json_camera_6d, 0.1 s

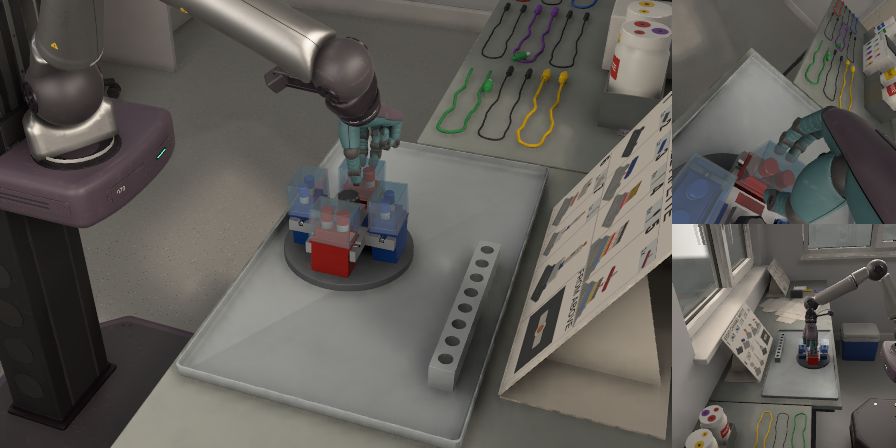R 38 -82 1268, 3 82 57, 33 -55 77, 34, tips 14 21 124, 23 71 125, 5 71 124, -10 43 56, -22 42 51. Base. Camera 778, -1 -82 -58
{"arm": {"position": [0.038, -0.082, 1.268], "rotation": [-0.943, -0.165, 0.289, 0.331, -0.548, 0.768], "gripper": 0.034, "thumb": [0.014, 0.021, 0.124], "index": [0.023, 0.071, 0.125], "middle": [0.005, 0.071, 0.124], "ring": [-0.010, 0.043, 0.056], "little": [-0.022, 0.042, 0.051]}, "base": [0.000, 0.000, 0.000]}

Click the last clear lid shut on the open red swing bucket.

{"arm": {"position": [0.036, -0.071, 1.274], "rotation": [-0.944, -0.172, 0.283, 0.330, -0.545, 0.771], "gripper": 0.020, "thumb": [0.020, 0.064, 0.106], "index": [0.021, 0.048, 0.118], "middle": [0.005, 0.050, 0.117], "ring": [-0.010, 0.043, 0.056], "little": [-0.021, 0.041, 0.052]}, "base": [0.000, 0.000, 0.000]}
